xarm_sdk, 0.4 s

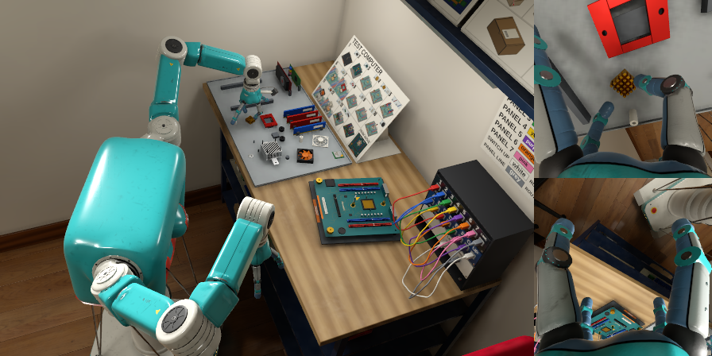R 367 -177 242, 0 -1 -100, -24 97 -1, 126, tips 0 -73 123, 72 0 123, 0 72 123, -72 0 123. L 304 647 46, 0 0 -100, 77 -64 0, 38, tips 0 26 123, 96 0 109, 0 -26 123, -96 0 108. Base. Camera 381 -867 1326, 0 68 -73, 100 5 5
right.set_servo_cartesian([366.9, -176.6, 241.7, -179.7, 0.0, -166.3])
right.set_gripper_position(850)
right.move_thumb(0.0, -72.6, 123.2)
right.move_index(72.4, 0.0, 123.3)
right.move_middle(0.0, 72.4, 123.3)
right.move_ring(-72.4, 0.0, 123.3)
left.set_servo_cartesian([304.3, 646.7, 46.0, -179.9, -0.2, 50.2])
left.set_gripper_position(256)
left.move_thumb(0.0, 25.8, 123.0)
left.move_index(96.2, 0.0, 108.6)
left.move_middle(0.0, -25.6, 123.2)
left.move_ring(-96.0, 0.0, 108.3)
base.move(0.0, 0.0, 0.0)

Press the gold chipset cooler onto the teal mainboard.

right.set_servo_cartesian([366.9, -176.5, 241.7, -179.7, 0.0, -166.3])
right.move_ring(-72.3, 0.0, 123.3)
left.set_servo_cartesian([304.6, 646.7, 43.3, -179.9, -0.4, 50.0])
left.set_gripper_position(257)
left.move_thumb(0.0, 25.9, 123.1)
left.move_index(95.4, 0.0, 108.9)
left.move_middle(0.0, -25.7, 123.2)
left.move_ring(-95.5, 0.0, 108.7)
